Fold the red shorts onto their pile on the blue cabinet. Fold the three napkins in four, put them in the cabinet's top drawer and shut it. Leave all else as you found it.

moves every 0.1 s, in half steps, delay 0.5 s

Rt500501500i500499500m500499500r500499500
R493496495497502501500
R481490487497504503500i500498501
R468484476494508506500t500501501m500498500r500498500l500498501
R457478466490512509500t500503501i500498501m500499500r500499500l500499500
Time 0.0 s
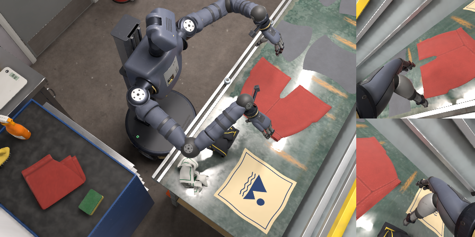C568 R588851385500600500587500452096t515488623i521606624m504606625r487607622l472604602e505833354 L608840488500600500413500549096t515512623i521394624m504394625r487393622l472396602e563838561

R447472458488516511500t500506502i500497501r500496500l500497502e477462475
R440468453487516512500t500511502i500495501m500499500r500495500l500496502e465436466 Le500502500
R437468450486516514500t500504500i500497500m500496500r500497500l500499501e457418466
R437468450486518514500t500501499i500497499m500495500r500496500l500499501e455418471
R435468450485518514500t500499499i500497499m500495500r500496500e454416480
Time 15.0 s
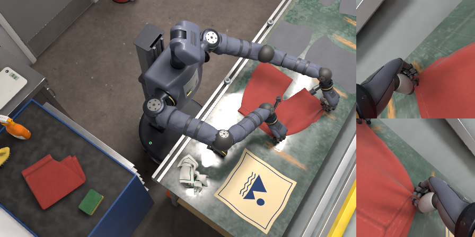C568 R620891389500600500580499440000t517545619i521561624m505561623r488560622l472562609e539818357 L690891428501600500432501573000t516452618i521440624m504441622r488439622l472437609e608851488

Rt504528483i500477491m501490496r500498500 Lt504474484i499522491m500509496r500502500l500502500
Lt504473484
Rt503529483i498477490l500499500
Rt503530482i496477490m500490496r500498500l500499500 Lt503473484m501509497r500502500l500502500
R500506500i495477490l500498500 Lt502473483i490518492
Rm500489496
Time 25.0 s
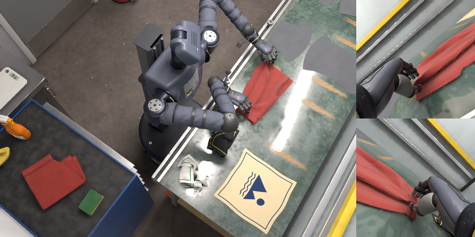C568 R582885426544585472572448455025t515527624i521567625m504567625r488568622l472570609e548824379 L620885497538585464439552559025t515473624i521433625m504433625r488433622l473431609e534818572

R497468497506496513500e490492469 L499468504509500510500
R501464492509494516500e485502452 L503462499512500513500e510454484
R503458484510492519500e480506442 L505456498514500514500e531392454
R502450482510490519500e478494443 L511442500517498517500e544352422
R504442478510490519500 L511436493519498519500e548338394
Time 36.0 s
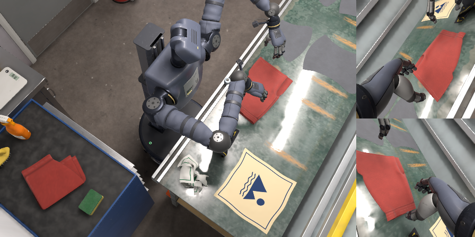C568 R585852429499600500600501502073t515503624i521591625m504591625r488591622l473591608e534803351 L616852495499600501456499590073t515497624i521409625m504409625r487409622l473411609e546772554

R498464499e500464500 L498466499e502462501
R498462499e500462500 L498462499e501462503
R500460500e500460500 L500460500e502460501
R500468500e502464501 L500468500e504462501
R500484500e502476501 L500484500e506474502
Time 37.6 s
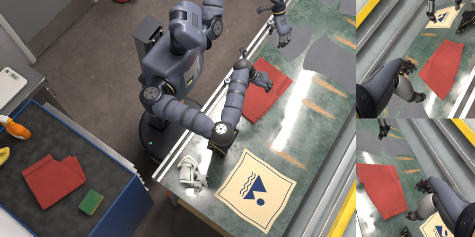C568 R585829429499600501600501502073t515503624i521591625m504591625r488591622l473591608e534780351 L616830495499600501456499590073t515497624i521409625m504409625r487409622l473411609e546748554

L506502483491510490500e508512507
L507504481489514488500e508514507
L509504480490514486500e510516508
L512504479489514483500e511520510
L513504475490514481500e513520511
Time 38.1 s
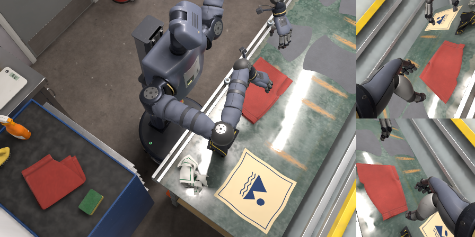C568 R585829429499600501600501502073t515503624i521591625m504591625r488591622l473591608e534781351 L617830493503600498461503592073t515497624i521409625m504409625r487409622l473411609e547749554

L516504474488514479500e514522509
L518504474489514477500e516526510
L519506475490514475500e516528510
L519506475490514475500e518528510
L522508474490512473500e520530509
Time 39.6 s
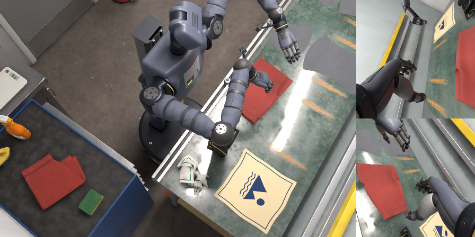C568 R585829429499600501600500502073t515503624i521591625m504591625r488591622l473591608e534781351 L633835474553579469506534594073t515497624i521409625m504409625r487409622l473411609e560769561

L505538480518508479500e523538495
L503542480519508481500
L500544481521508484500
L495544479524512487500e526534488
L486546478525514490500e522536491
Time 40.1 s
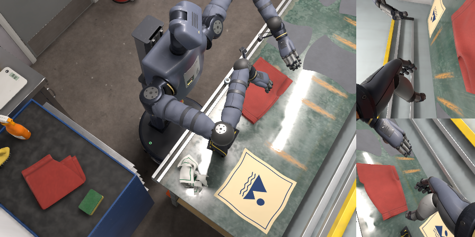C568 R585829429499600501600501502073t515503624i521591625m504591625r488591622l473591608e534781351 L639843468571564472518522596073t515497624i521409625m504409625r487409622l473411609e567780561

L478552473526520492500e524542487
L478546479525516502500
L477540500524502521500
L469534510525494537500
L457528513525494543500
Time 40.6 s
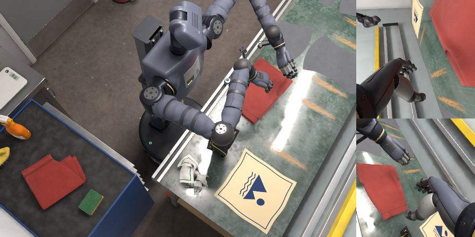C568 R586829429499600501600501502073t515503624i521591625m504591625r488591622l473591608e534781351 L640854463578558477528501596073t515497624i521409625m504409625r487409622l473411609e573790559

L448520509523500542500
L440512507520506541500
L437504505515510541500
L435498505514512539500
L435490503513514536500
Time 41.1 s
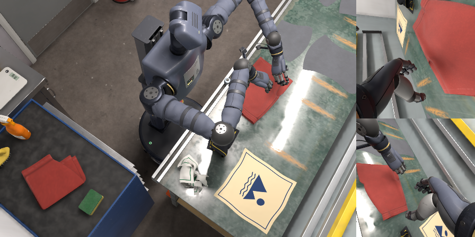C568 R585829429499600501600501502073t515503624i521591625m504591625r488591622l473591608e534780351 L632866462565575487536484592073t515497624i521409625m504409625r487409622l473411609e578797556

L438484501510516533500
L444482503506518530500
L452482504505516527500
L458482504504514525500
L465482503503514520500
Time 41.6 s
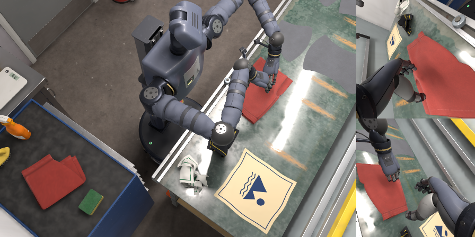C568 R585829429499600501600501502073t515503624i521591625m504591625r488591622l473591608e534780351 L614869464533594498549485586073t515497624i521409625m504409625r487409622l473411609e580801555

L471484503501512515500
L478488503500508511500
L484492503502506507500
L491494501501504504500
hold
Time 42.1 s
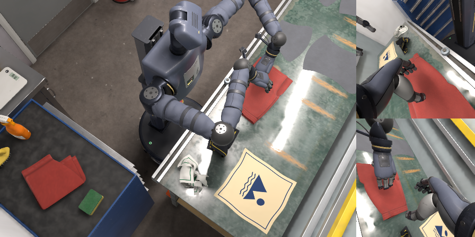C568 R585829429499600501600501502073t515503624i521591625m504591625r488591622l473591608e534780351 L599864465508600499564495577073t515497624i521409625m504409625r487409622l473411609e582803553

hold
R513504500500494500500l500501500 Lm500501500
R527508503500488500500t500501500i500499500r500499500 Lt500498500r500501500l499497499
R541516504500482500500m500499500 L500502500t500499500i500501500
R553524506500478500500t500501500m500500499r500498500l500499500 Lt500499500i499500500r500502500l499498500
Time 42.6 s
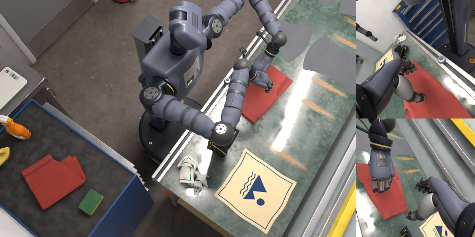C568 R585829429499600501600501502073t515503624i521591625m504591625r488591622l473591608e534780351 L594861466500600500569500572073t515497624i521409625m504409625r487409622l473411609e583803552

R561532507500474500500t500506500i500496500m500498500 L501504498t500494500i500503500m500502500
R563536507501470498500t500502500i500498500m500497500r500498500l500498501 L501504498t500498500m500503500r500502500l499500500
R559540508501468498500t500508500i500495500 L501506498502500501500t500492500i500504500l500501500e505498498
R554544509501470498500t500500499i500499500m500497500r500498500l500498501 L500508500t500501500i500502500m500502500r500502500
R548548513501470498500t500499500 L501508498t500501500l500501500
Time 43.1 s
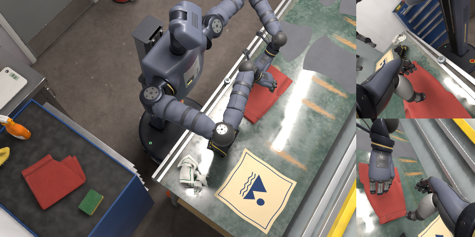C568 R592832430499600500599501512072t515504624i521590625m504591625r488591622l473592608e535783351 L594862466500600500569500572072t515496624i521410625m504410625r487409622l473410609e583803552

R541552515501468498500t500499500i500499500m500499500r500498500l500498500 L500510500t500501500r500502500l500501500
R534552516501468498500t500499500i500499500m500499500l499501500 L502510501i500501500m500502500
R528554516501470498500t500501500l500500499 L502510501
R521558520501476498500l500499500e513536530 L501516498r500501500
R518564521500482500500l500499500 L501524498
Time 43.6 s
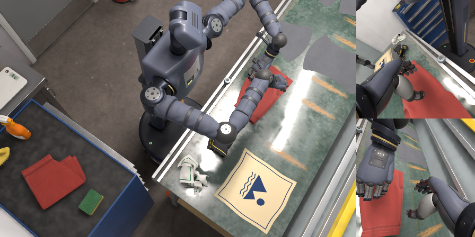C568 R608843432499600500592501539062t515509624i521586625m504587625r488588622l473590609e539793356 L594863466500600501569500572063t515491624i521413625m504413625r488412622l472411609e583803552

R518570521500484500500 L501532498
R516576521501484498500 L501538498
R510578514501486498500 L501544498
R506576508501488498500 L501550498
R502568505500492500500 L501554498
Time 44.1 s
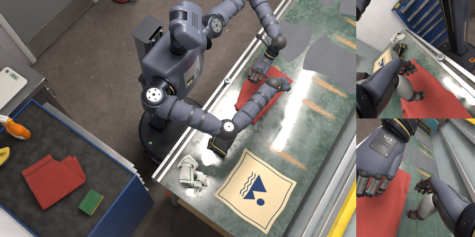C568 R616858437499600500578500562063t515508624i521585625m504586625r488587622l472588609e542804363 L595867465500600501569500572063t515492624i521414625m504415625r488414622l472412609e584805551

R499560502e491548520 L500554500
R500548500 L500548500
R501536498 L498536499
R501518498 L498520499
hold
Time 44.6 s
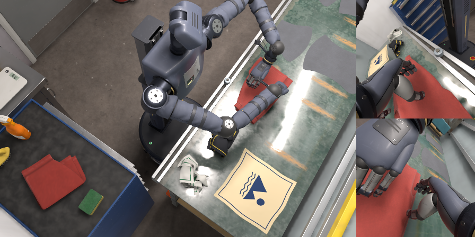C568 R620879441500600500570500572062t515508624i521585625m504586625r488587622l472588609e543818372 L595879465500600501569500572062t515492624i521414625m504415625r488414622l472412609e585809549

hold
R497500501
hold
hold
R500502500 L500502500
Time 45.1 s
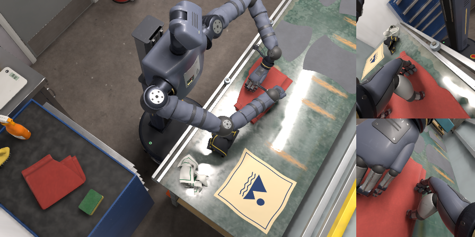C568 R620888441499600500569501572062t515508624i521585625m504586625r488587622l472588609e542826376 L595889465500600501569500572062t515492624i521414625m504415625r488414622l472412609e586813548

R500504500 L500506500
R500506500 L500508500
R500508500 L500508500
R498508499 L498508499
R498506499 L498508499
R500506500 Lm500499501
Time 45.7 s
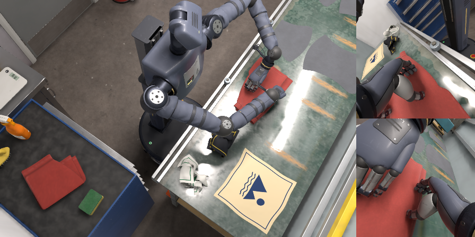C568 R620888441499600500569500572062t515508624i521585625m504586625r488587622l472588609e542826376 L595889465500600501569500572062t515492624i521414625m504415625r488414622l472412609e586813548

Rr500500499
R501506498
R501508498i500501500
L500508500
Rm500500501
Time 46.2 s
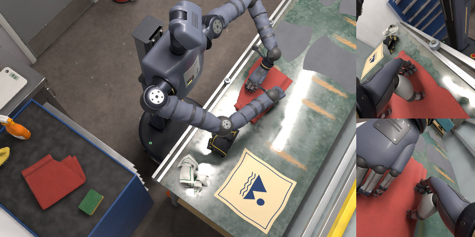C568 R619890441500600500569500572062t515508624i521585625m504586625r488586622l472588609e541827376 L595890465500600500569500572062t515492624i521414625m504415625r488414622l472412609e586814547

L501506503
R501508498i500499500r500497501l500497500 Lm500499501r500503500l500503500
Rt501510500i500495500m500498500r500494501l500493500 Lt500490500i500505500m500502500r500507500l500507500
Rt501519499i500490500m500495500 Lt501481499i500510500m500505500r500506500
Rt502525497i500487499m500493499r500495500 Lt501474497i500514499m500507499r500504500l500504500
Rt501521496i500488499m500492499r500495500l500496500 L500508500t501478496i500513499m500508499r500504500l500504500
Rt501511498i500491499m500493500r500492500l500493500 Lt501489498i500510499m500508500r500508500l500507500
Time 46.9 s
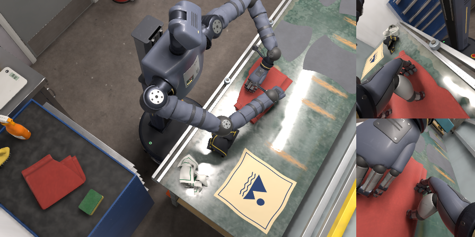C568 R620890441500600500569500572063t515508624i521585625m504586625r488586621l472588609e541827377 L595890465500600500569500572062t515492624i521414625m504415625r488414622l472412609e586814547

Rt500502500i500495500m500495500r500493500l500493500 Lt500498499m500506500r500508500l500508500
Rt499495502i500500501m500498501r500497500l500497500 Lt500505501i500502500m500502501r500504500l500504500
Rt499488502i500505501m500502501r500503500l500503500 Lt499512502i500495500m500496501r500497500l500497500
R501508498t499484502i500508501m500504501r500506500l501506500 Lt499517503i500492501m500493501r500493500l500493500
Rt499485502i500509501m500505501r500506500l501506500 Lt500516502i500491501
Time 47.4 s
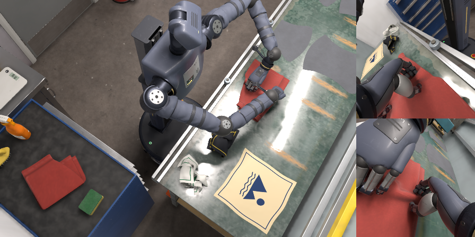C568 R620890441500600500569500572029t516531622i521573624m504578624r488578622l472580609e541827377 L595890465500600500569500572028t516468622i521427625m504424624r488422622l472420609e586814547

Rt500488501i500508500r500505500 L501506503t500513501i500492501m500494501
Rt500491501i500507500m500503501r500504500 Lt501509500
R501508498t500493500 Li501496500m500497501l500499500
Rt499500500i500499500m500498500r500499500l500498500 Lt500499500i500501500m500501501r500502500l500502500
Rt500512499i500495500r500495500l500495500 Lt501487499i500505499m500502500r500505500l500505500
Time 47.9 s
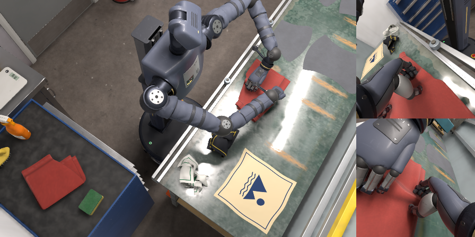C568 R620890441500600500569500572039t515521624i521574625m504577625r488577622l472579609e541827377 L595890465500600500569500572039t515479624i521425625m504424624r488423622l472421609e586814547

Rt502527495i500487499m500494499r500494500 Lt502471495i500513498m500506499
Rt504540488i500480496m500490498 Lt504460488i500520496m500510498
Rt504536487i500480496m500489498r500495500l500496500 Lt503466488i500519496m500510498r500503500l500503500
Rt502518494m500491499r500494500l500494500 L500506500t501484495i500512498m500508500r500506500l500506500
R499508496t499502501i500494499r500493500l500492500 L499506502t500501503i500506500r500507500l500508500
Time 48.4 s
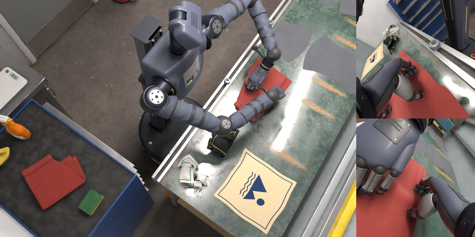C568 R620890441500600500569500572052t515513625i521580625m504580625r488579622l473580609e541827377 L595890465500600500569500572052t515488624i521421625m504421625r488422622l472420609e586814547

Rt499496503i499496500m500496501r500494500l500493500 L499506502t499506504i500504500m500502501r500507500l500507500
Rt498495503i499498500m500498501r500495500 L499508502t499506503m500501501l500505500
Rt499493503i500500501m500500501r500499500l500499500 Lt499508503i500500501m500499501r500501500l500501500
Rt499487503i500505501m500503501r500504500l500505500 Lt499513503i500495501m500496501r500496500l500495500
Rt499483503i500508501m500505501r500507500l500507500 Lt499516503i500492502m500494502r500493500l500492500
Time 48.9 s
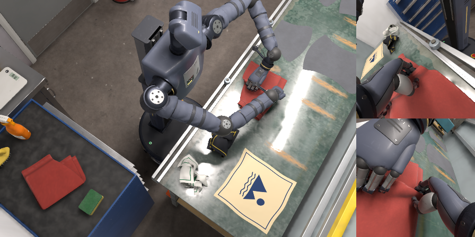C568 R620890441500600500569500572007t518545618i521565624m504569623r488570621l473572609e541827377 L595891465500600500569500572006t517455617i521435623m504432623r488430622l472428609e586814547

Rt499484502i500509501m500506501r500507500 Lt500515502i500491501
Rt499486501i500508501m500505501r500506500 Lt500513502i500491502m500494502r500496500
Rt499489501i500506501m500504501 Lt501510501i500492501
Ri500505501r500503501l500501500 L501508503t501508501i500493501m499495501
Rt500500501i500500501m500498501r500499501l500499500 Lt501501501i500498501m500498501r500503500l500503500
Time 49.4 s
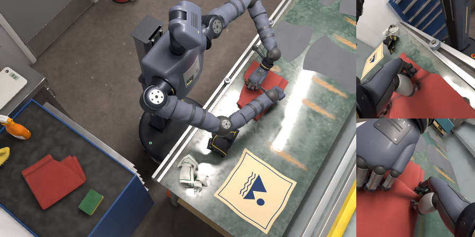C568 R619890441500600500569500572017t516534623i521565624m504568624r488567621l473570609e541827377 L595891465500600500569500572018t515467623i521436624m504433624r488433622l472430609e586814547

R501508498t501515498i500494499m500497500r500495500l500496500 Lt501490499i500505499m500502500r500506500l500506500
Rt503531491i500486496m500493498r500494500 Lt502477495i500512498m500506499
R501510498t504541483i500479493m501489496r500495500l500496500 Lt503466489i499518495m500509498
Rt503529488i500484496m500491498r500495500l500496500 Lt504468487i499517495m500509498r500502500l501502500
R501506498t501514495i500490498l500496500 Lt502482493r500503500l501503500
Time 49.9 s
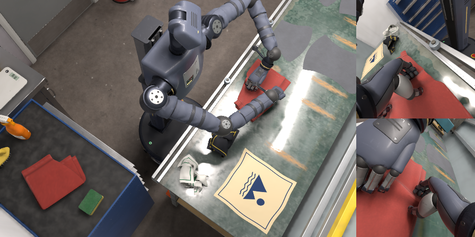C568 R619890441500600500569500572040t515519624i521573625m504574625r488574622l473574609e541827377 L595890465500600500569500572039t515481624i521427625m504427625r488428622l472426609e586814547

R501508498t501514494i499488497m500494499r500497500l500496500 Lt501490497i500509498r500504500l500504500
Rt501514495m500494499r500496500l500496500 Ll500504500
Rt500509497i499491498m500495500r500496500l500496500 Lt501493498i500508498m500503500r500503500l500504500
Rt500503499i500494499m500497500 L501508503t500498500i500506499r500503500l500503500
Rt500504499i500493499m500497500r500497500l500498500 Lt501497500r500503500
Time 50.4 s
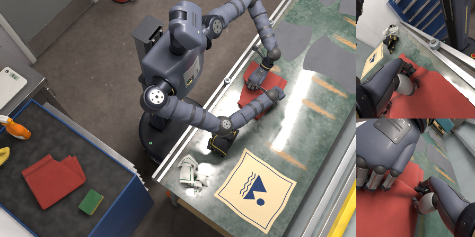C568 R619890441500600500569500572006t517543619i521563623m504566623r488566621l472568609e541827377 L595891465500600500569500572006t516457619i520438623m504435623r488434622l472432609e586814547

Rr500497500l500498500 Lt501495499i500507499r500503500l500501500
Rt500508497i500492498m500496499 Lt501491497i500509498m500503500l500501500
Rt502520491i499486495m501493498 Lt502480491i500514495m500506498
Rt503526487i499483493m501491497r500498500l500499500 Lt503475487i500518493m500508497r500502499l500502500
Rt503530484i499480492m501490497 Lt504470483i499521491m501510496
Rt504530482i499479491m500490496 Lr500503500
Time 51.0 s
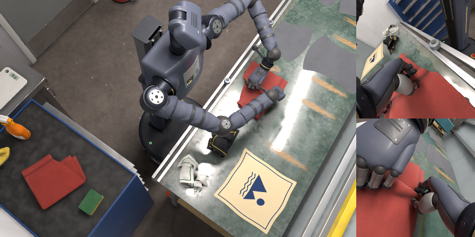C568 R619890441500600500569500572007t517540621i521562624m504564624r488561622l472562609e541827377 L595891465500600500569500572007t516459621i520439624m504437624r488439622l472438609e586814547

Rt504531482m500489496r500497499l500499500 Lt504470483i499522491m501510497l500501500
Ri500478491 L501508503
Ri502477491l500498500 Lt504470482i499523490m500511496r500503499l500501500
Rt504531482m501489496 Lt504468482i493522491l500502500
Rt504531482r500497500 Lt504468481m499512495r500503499
Rt504532481i500476490l500499500 Ll500502500
Rm501488495 Li501525489r500503500
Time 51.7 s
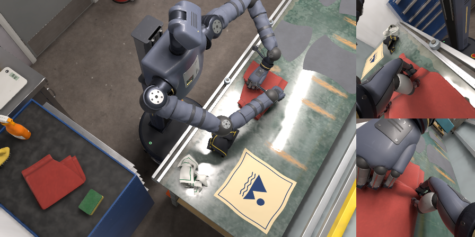C568 R619890442500600501569500572004t516543621i518562624m504561624r487559622l472560609e541827377 L595890465500600500569500572003t516457621i521439625m505439624r488441622l472440609e586814547

R501510496
hold
Lt505469481i497525489
hold
Lt505469481l500501500
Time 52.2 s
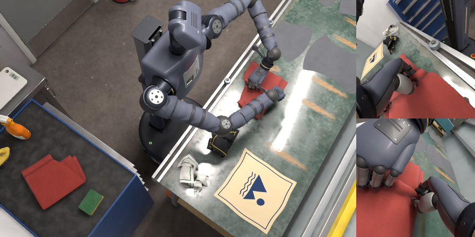C568 R619890442500600501569500572003t516543621i517562625m504561624r487557622l472558609e541827377 L595890465500600500569500572002t513456621i517439625m502439624r487443622l472443609e586814547

R501508496l500499500 L499508502
R501500496 L499500502
R502490494 L499488502
R503472497 L499472502t505468481m502512495
R503458497i503475490r500498500 L497458501
R501448496t504532481 L497448501r500503499
R501442496 L497444501i497526489
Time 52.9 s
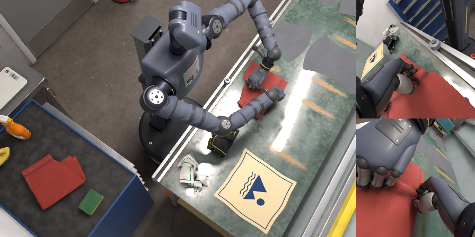C568 R619890442500600500569500572003t516543621i517562625m504560624r487557622l472557609e541827377 L595890465500600500569500572001t515456621i523440625m503440624r487444622l472444609e586814547

R503440499t502533480m500488495 L500442500
R502442501l500499500 L500442500l500501500
R500442500498500499500r500498499e506464489 L498442499i500527488m500513495
R500442500t501534480e507462492 L500442500t507467480
R500442500i495475489e505466493 L500442500
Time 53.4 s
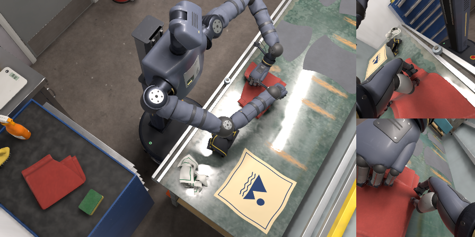C568 R620880441500600500569500572003t519542621i524561626m505560625r487556622l472557609e542823374 L595880465500600501569500572001t516456621i523439626m505440625r487444622l472444609e585811549

R500442500e504470495 L500442500r501503499
R501442498m500487495e502472494 L500444500m501513494
R500444500t501534479l501499500e503468497 L498444499
R500444500i495474489e505452498 L498442499l500501500
R500442500t501535479m499487494r501498500e503448497 L497442501
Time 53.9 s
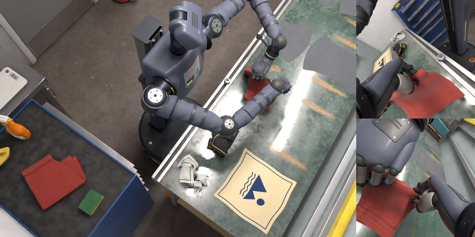C568 R620865441500600499569501572003t520543622i524561626m505560625r487555622l472556609e544814371 L595865465500600500569500572001t515456621i521439626m503440625r487445622l472445609e584805551

R500442500e503454499 L499444502
R501444498i499473488m500487494 L500444500i498527488
R503448497l500499500e499462502 L498446499
R503452497e497454501 L498452499
R501464498 L497464501
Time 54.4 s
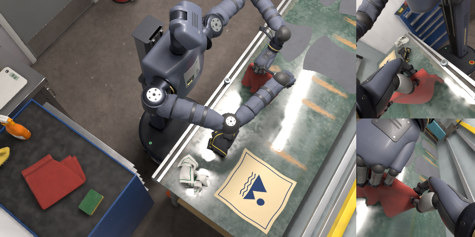C568 R620849441500600499569501572003t519543622i522561626m505559625r487554622l473555609e545805370 L595849465500600500569500572001t515456621i521439626m503440625r487445622l472445609e584802552

R501474498 L499474502
L500486500
hold
hold
R501500498
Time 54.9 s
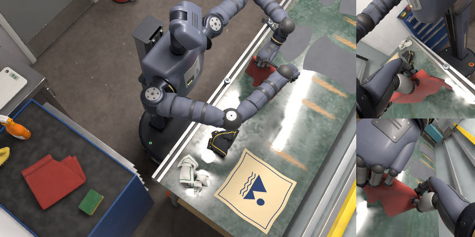C568 R620835441500600499569501572003t519543622i521561626m504559625r488553622l473554609e545793370 L595835465500600500569500572001t515456621i522440626m503441625r487445622l472446609e585801551

hold
hold
hold
hold
hold
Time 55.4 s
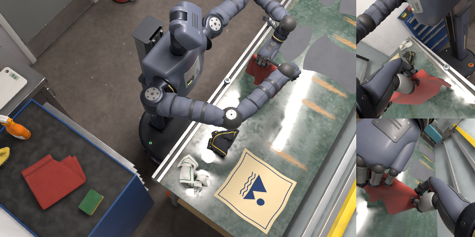C568 R620833441500600499569501572003t519543622i521561626m504559625r488553622l473554609e545791371 L595832465500600501569500572001t515456621i522440626m503441625r487445622l472446609e585802550

hold
hold
hold
hold
hold
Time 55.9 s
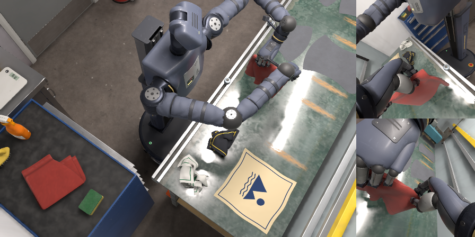C568 R620832442500600499569501572003t519543622i521561626m504559625r488553622l473554609e545791371 L595832465500600501569500572001t515456621i522440626m503441625r487445622l472446609e585802550

hold
hold
hold
hold
hold
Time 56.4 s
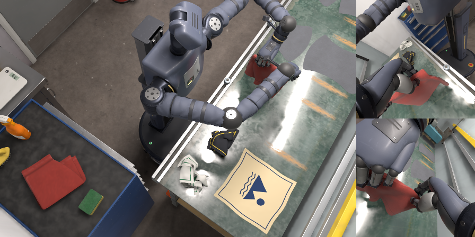C568 R620832442500600499569501572003t519543622i521561626m504559625r488553622l473554609e545791371 L595832465500600501569500572001t515456621i522440626m503441625r487445622l472446609e585802550

hold
hold
hold
hold
hold
